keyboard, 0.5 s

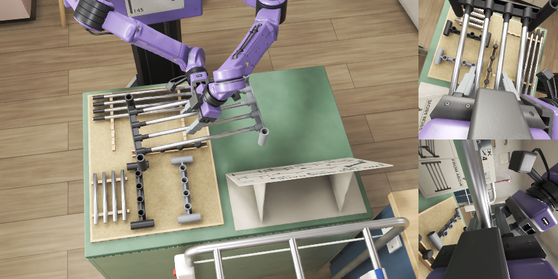R 2 1138 696, 22 0 -97, 0 -100 0, 32. L -52 1140 673, -54 84 -12, -23 -1 97, 55. Base. Camera 1357, 1 88 47, 100 -1 0

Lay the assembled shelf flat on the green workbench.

R> a52 r17 w65 i10 e2 l7 L> d7 f6 w2 e1 j1 x40
